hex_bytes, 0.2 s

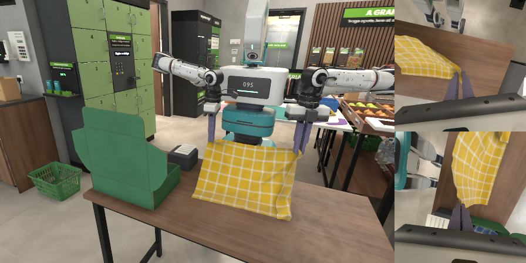R 69 364 849, 0 100 1, -27 1 -96, 2. L 375 336 694, 0 100 -1, 100 0 -6, 10. Base. Camera 558, 1 36 93, 100 -2 0

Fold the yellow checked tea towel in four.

7DE8187217F5804834FD07F984374C7F0814665F5F800800800
